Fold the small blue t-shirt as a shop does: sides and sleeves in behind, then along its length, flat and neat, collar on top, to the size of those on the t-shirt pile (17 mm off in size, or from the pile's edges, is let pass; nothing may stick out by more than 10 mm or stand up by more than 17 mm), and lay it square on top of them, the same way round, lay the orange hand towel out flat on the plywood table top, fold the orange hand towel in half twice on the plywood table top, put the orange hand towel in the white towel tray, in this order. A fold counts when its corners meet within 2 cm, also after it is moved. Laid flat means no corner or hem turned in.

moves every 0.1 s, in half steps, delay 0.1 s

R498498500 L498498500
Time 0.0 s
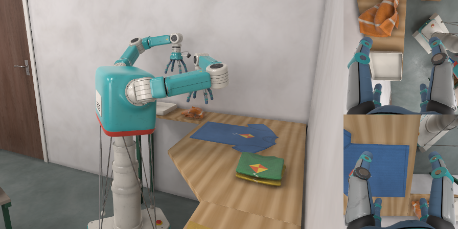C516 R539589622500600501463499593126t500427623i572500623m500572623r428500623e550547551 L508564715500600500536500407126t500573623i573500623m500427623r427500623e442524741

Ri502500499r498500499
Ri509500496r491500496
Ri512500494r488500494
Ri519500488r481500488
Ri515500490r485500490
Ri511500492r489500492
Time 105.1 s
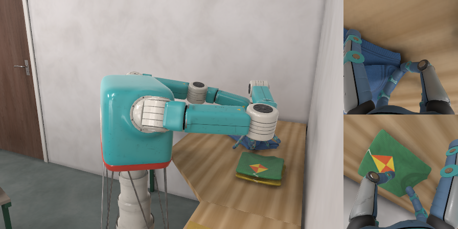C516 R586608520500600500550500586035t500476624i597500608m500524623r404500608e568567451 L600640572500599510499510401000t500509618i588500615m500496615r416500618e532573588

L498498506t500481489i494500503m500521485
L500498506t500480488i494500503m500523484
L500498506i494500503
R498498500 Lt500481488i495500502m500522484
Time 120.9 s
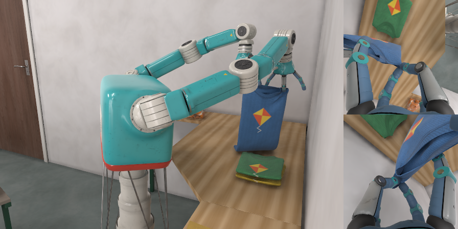C516 R619557539520595523536471589000t500491622i576500621m500504619r425500622e561536481 L579554550501600492430495429000t500507621i575500622m500496619r417500619e523524596

R492488459494508508500 L496490468486504497500
R493492474496506506500 L495492482492502498500
R497496490 L496494492496502498500
hold
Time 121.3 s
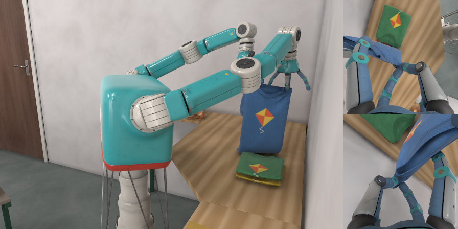C516 R619556531517597518543476587000t500491622i576500621m500504619r425500622e561535478 L579552544502598482428490432000t500507621i575500622m500496619r417500619e524525595

hold
L498498500
hold
hold
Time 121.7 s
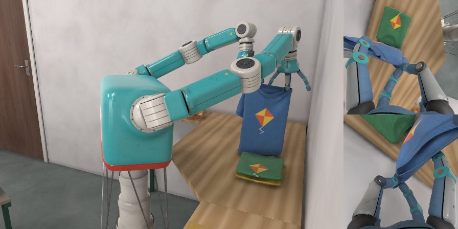C516 R619556531517597518543476587000t500491622i576500621m500504619r425500622e561535477 L579552544503598482427489432000t500507621i575500622m500496619r417500619e524525595

hold
hold
hold
hold
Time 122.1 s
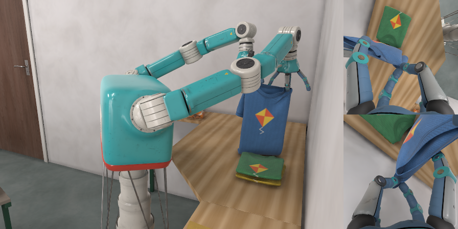C516 R619556531517597518543476587000t500491622i576500621m500504619r425500622e561535477 L579552544503598482427489432000t500507621i575500622m500496619r417500619e524525595

hold
hold
hold
hold
hold
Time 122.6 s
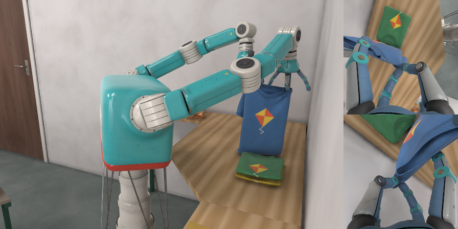C516 R619556531517597518543476587000t500491622i576500621m500504619r425500622e561535477 L579552544503598482427489432000t500507621i575500622m500496619r417500619e524525595

hold
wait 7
R494492504502502498500 L494492506506502500500
R490484505504504496500 L491484516510506499500
R486476507506508496500 L487476523516512497500
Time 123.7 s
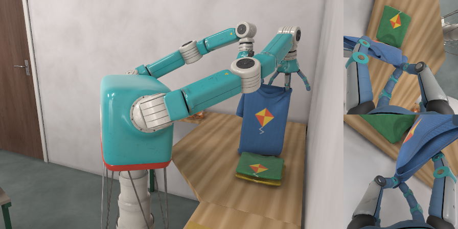C516 R619556531517597518543476587000t500491622i576500621m500504619r425500622e561535477 L579552545502599484427490432000t500507621i575500622m500496619r417500619e524524595

R479472509506512496500 L484472529520516497500
R473470511506514494500 L484470531522518497500
R472470506506516494500 L484470531520518495500
R470472506506516494500e499488478 L484470531518520493500e481472511
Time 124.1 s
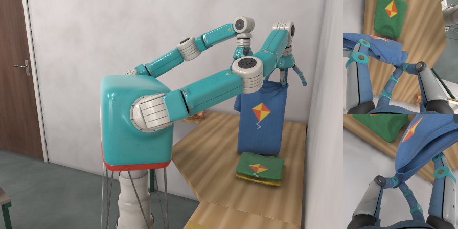C516 R614550533523595521550470581000t500491622i576500621m500504619r425500622e562534472 L576546552504600499419503442000t500508621i575500622m500496619r417500619e521519594

R468470506506518496500 L484470531517520491500e477464515
R464470504506518496500 L484470529515520491500e473464520
R462470504506520496500 L484470529513522491500e473466524
R458470504506522496500 L482470529511524491500
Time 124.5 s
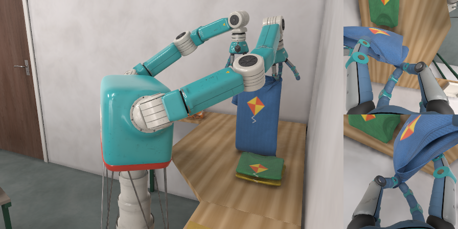C516 R607544534529593522560464572000t500491622i576500621m500504619r425500622e562531468 L574540559511599510412514456000t500508621i575500622m500496619r417500619e515512599

R454468503506522496500 L478470529511524489500
R448466501506524496500e491474483 L472468528509524486500
R440466499506528496500e483458477 L466466526509526486500
R436466496506528496500e479454475 L465468524509528486500
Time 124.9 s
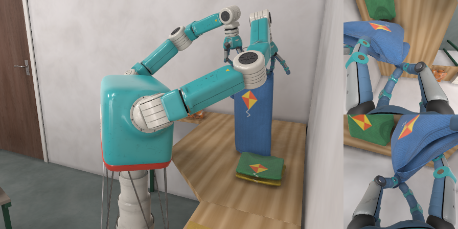C516 R597538535535591521570460559000t500491622i576500621m500504619r425500622e559526464 L569534565522597514407525474000t500508621i575500622m500496619r417500619e509507608

R436472494506528498500e479460479 L467472518509528486500
R438478490506528498500e477460479 L471478512507526488500
R443482489504528498500e475458481 L474482507507524488500
R445486487504526498500e473460482 L476488503505522488500
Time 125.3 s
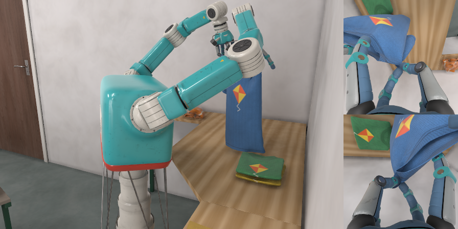C516 R584533533541590517580456541000t500491622i576500621m500504619r425500622e555517460 L563530569534593514406535495000t500508621i575500622m500496619r417500619e503505616

R447490487502526496500e471460484 L478490501501522488500
R449492487500524496500e473464488 L482492499499522490500
R451492487500522498500e476468493 L482494499497522490500
R461494488500518498500e480478493 L484496497496518492500
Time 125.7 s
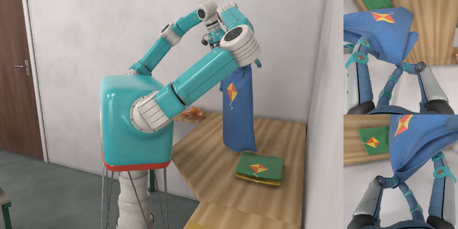C516 R573532530545589510585454525000t500491622i576500621m500504619r425500622e549509457 L559528569544590508410543511000t500508621i575500622m500496619r417500619e499505623

R472496490500514498500e484484495 L490496497496512496500
R484498493500508500500e490490497 L494498498498506498500
hold
hold
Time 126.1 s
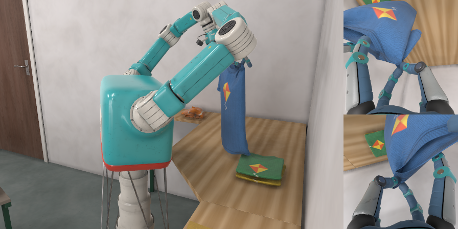C516 R569531528547588506586453518000t500491622i576500621m500504619r425500622e546506456 L558528568547588502413546517000t500508621i575500622m500496619r417500619e498506626

hold
hold
hold
hold
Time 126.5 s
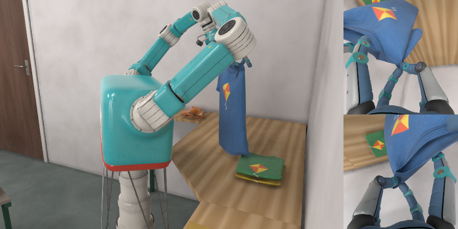C516 R568531528547588506587453518000t500491622i576500621m500504619r425500622e546506456 L558528568547588502413546517000t500508621i575500622m500496619r417500619e498506626

hold
hold
hold
L498496500
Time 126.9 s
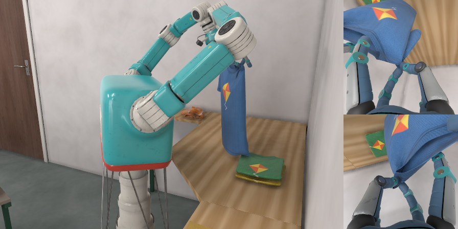C516 R568531528547588506587453518000t500491622i576500621m500504619r425500622e546506456 L558528568547588503413546516000t500508621i575500622m500496619r417500619e498506626

hold
hold
hold
hold
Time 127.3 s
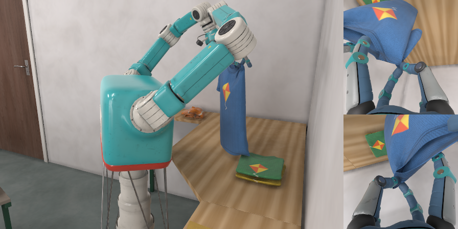C516 R568531528547588506587453518000t500491622i576500621m500504619r425500622e546506456 L558528568547588503413546516000t500508621i575500622m500496619r417500619e498506626

hold
hold
hold
hold
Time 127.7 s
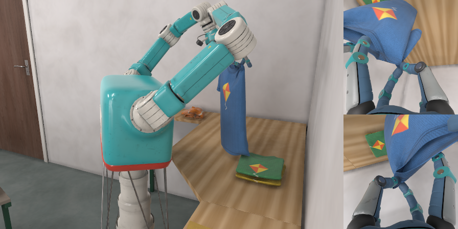C516 R568531528547588506587453518000t500491622i576500621m500504619r425500622e546506456 L558528568547588503413546517000t500508621i575500622m500496619r417500619e498506626

hold
hold
hold
hold
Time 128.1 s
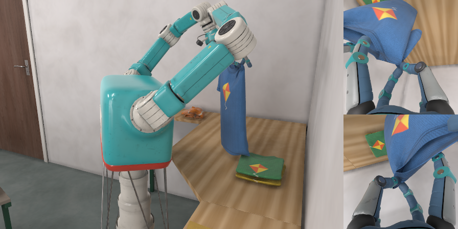C516 R568531528547588506587453518000t500491622i576500621m500504619r425500622e546506456 L558528568547588503413546517000t500508621i575500622m500496619r417500619e498506626

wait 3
B493500507
B480500523
R490494499 B465499541
B454499555
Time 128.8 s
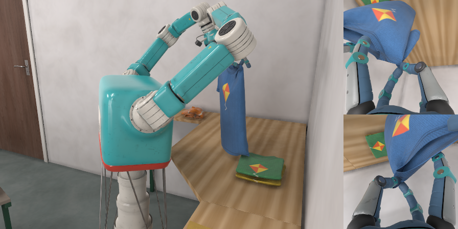C516 R566532530546589507586454520000t500491622i576500621m500504619r425500622e544506457 L554528570546589504412545514000t500508621i575500622m500496619r417500619e491506625

L492496500 B448500563
R500498500 B450502565
B457502565
L502498502 B470503557
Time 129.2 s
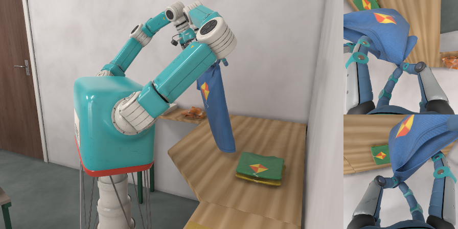C516 R543531535545588513583453531000t500491622i576500621m500504619r425500622e532506461 L526528573546588510411546503000t500508621i575500622m500496619r417500619e458506621

B485505541
R506500502 B496505529
L506500502 B500504521
L502498496 B500505522
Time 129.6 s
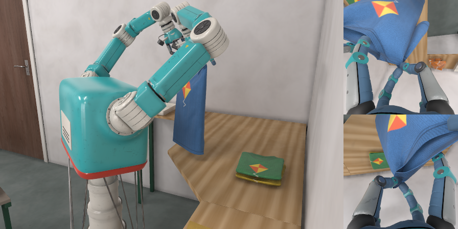C516 R533531543544588517579453539000t500491622i576500621m500504619r425500622e530506468 L512528579545588514412546494000t500508621i575500622m500496619r417500619e440506619

B500506528
B500507537
B501508543
B501509552
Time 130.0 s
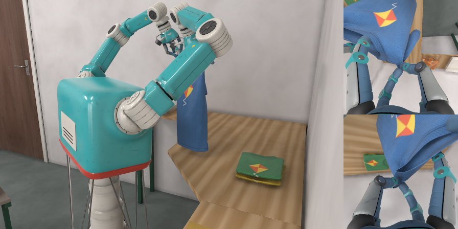C516 R531531551542588521575453546000t500491622i576500621m500504619r425500622e535506476 L507528585543588518412546486000t500508621i575500622m500496619r417500619e431506619

B501511557
L496496500 B501513560
B502515564
R500498502 B502518569
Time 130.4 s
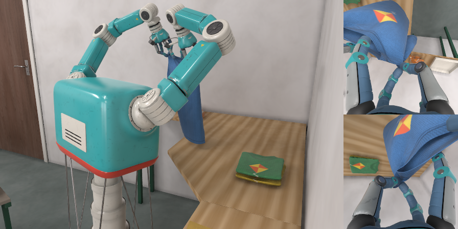C516 R524531568537588528566453559000t500491622i576500621m500504619r425500622e541506495 L494528597539588526416546470000t500508621i575500622m500496619r417500619e414506617

B501520571
B501523571
B501526570
L498498502 B502529567
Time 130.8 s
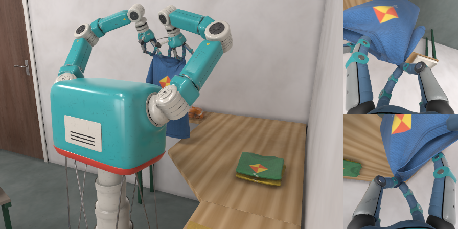C516 R510531589529588537550453573000t500491622i576500621m500504619r425500622e545506523 L474528610532588535426546451000t500508621i575500622m500496619r417500619e392506610

B501532560
B501534557
B501537557
B502540555
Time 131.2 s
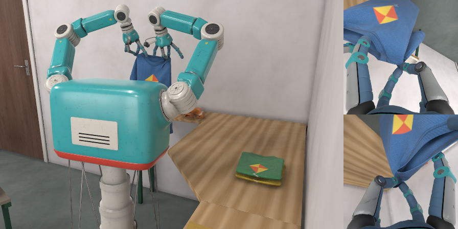C516 R493531606520588542531453583000t500491622i576500621m500503619r425500622e542506549 L453528618523588541440546435000t500508621i575500622m500496619r417500619e372506598

B503542552
B505544550
B507546544
L498498502 B508547533
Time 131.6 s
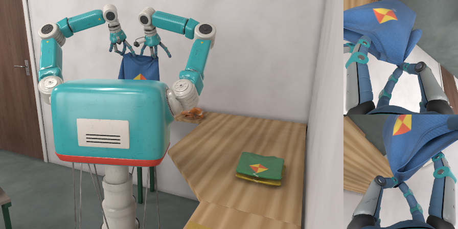C516 R477531615512588546515453587000t500491622i576500621m500503619r425500622e535506568 L435528619515588545453546425000t500508621i575500622m500496619r417500619e360506585

B508549518
B507550506
B506551495
L502496496 B505552492
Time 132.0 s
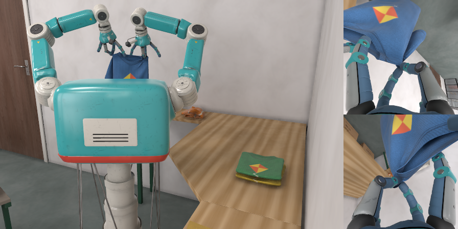C516 R465532621506588546505453588000t500491622i576500621m500503619r425500622e529506582 L423528621509588546462546420000t500508621i575500622m500496619r417500619e353506577

B509552492
R500498498 B520552492
B535551484
R501502510 B547550480
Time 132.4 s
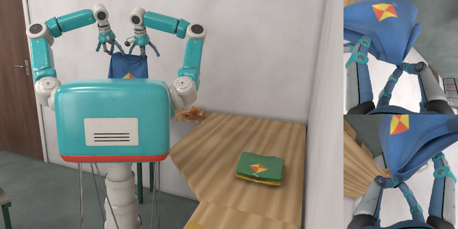C516 R462531626505588547503453588000t500491622i576500621m500503619r425500622e528506591 L421527624508588547464546419000t500508621i575500622m500496619r417500619e352506583

B556549479
B561548478
L500496494 B563547477
B560546477
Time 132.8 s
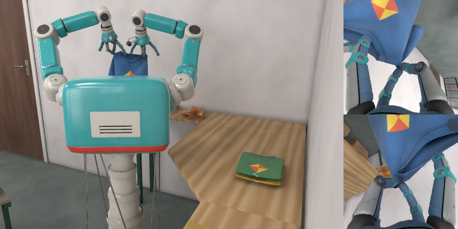C516 R462531650505588547503453588000t500491622i576500621m500503619r425500622e527506616 L420528649508588546464546419000t500508621i575500622m500496619r417500619e351506607

B553545477
B544545477
B531544477
B516544476
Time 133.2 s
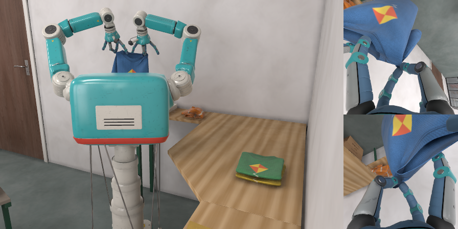C516 R461532669505588546503453588000t500491622i576500621m500503619r425500622e526506631 L420528668508588546464546419000t500508621i575500622m500496619r417500619e350506622

hold
hold
hold
hold
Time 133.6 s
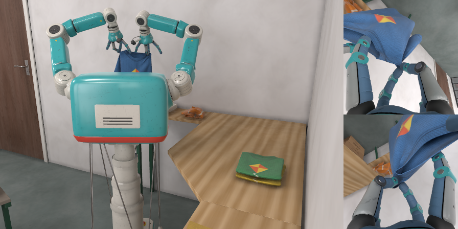C516 R466531670507588546507453588000t500491622i576500621m500503619r425500622e529506629 L425528670510588546460546421000t500508621i575500622m500496619r417500619e353506629

hold
hold
L500496496
hold
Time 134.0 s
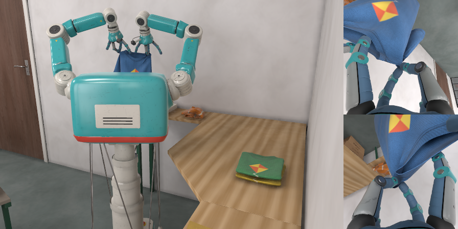C516 R465531670507588546506453588000t500491622i576500621m500503619r425500622e528506630 L424528671510588546461546420000t500508621i575500622m500496619r417500619e352506628

hold
B500500500
hold
hold
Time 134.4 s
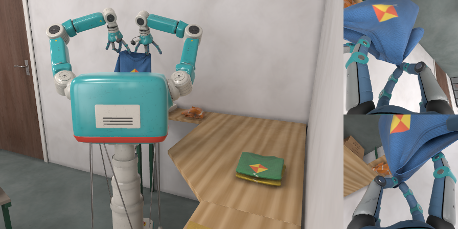C516 R465531670507588546506453588000t500491622i576500621m500503619r425500622e528506630 L423528670510588546461546420000t500508621i575500622m500496619r417500619e352506627

R504496496500502500500 L506498498500502500500
R510498499
R504498496
R496496496 L496496494
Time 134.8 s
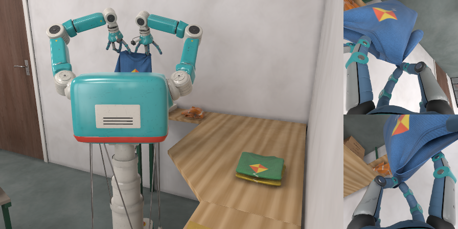C516 R466531670507588546507453588000t500491622i576500621m500503619r425500622e529506629 L424528671510588546460546420000t500508621i575500622m500496619r417500619e353506628

R494498500500498500500 L496496498
R496498502 L496498500500498500500
hold
hold
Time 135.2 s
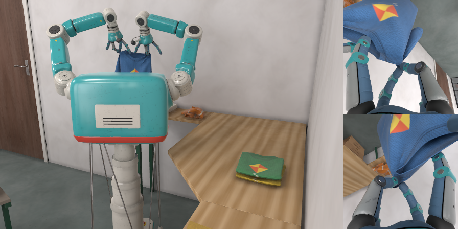C516 R465532671507589546506454588000t500491622i576500621m500503619r425500622e528506630 L424528671510588546461546420000t500508621i575500622m500496619r417500619e352506628

hold
hold
hold
hold
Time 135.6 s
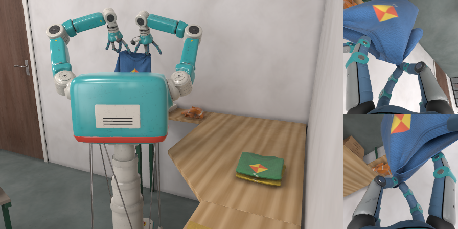C516 R465531670507588546506454588000t500491622i576500621m500503619r425500622e528506630 L423528671510588546461546420000t500508621i575500622m500496619r417500619e352506628

hold
hold
hold
hold
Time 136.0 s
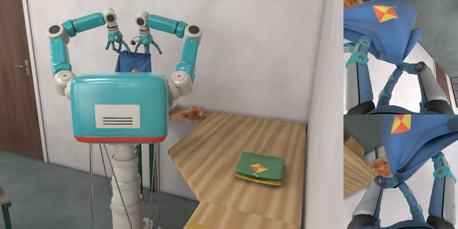C516 R465531670507588546506454588000t500491622i576500621m500503619r425500622e528506630 L423528671510588546461546420000t500508621i575500622m500496619r417500619e352506628

hold
hold
hold
hold
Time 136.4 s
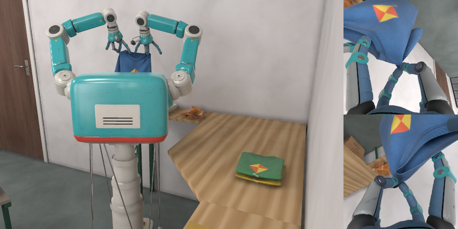C516 R465531670507588546506454588000t500491622i576500621m500503619r425500622e528506630 L423528671510588546461546420000t500508621i575500622m500496619r417500619e352506628

hold
hold
hold
hold
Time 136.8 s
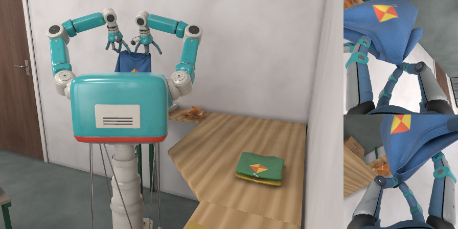C516 R465531670507588546506454588000t500491622i576500621m500503619r425500622e528506630 L423528671510588546461546420000t500508621i575500622m500496619r417500619e352506628

hold
hold
hold
hold
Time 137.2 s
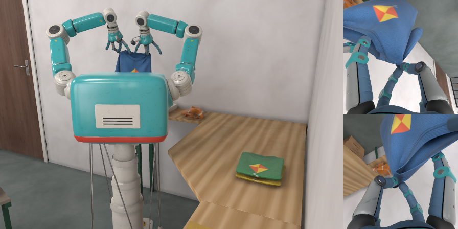C516 R465531670507588546506454588000t500491622i576500621m500503619r425500622e528506630 L423528671510588546461546420000t500508621i575500622m500496619r417500619e352506628

hold
hold
hold
hold
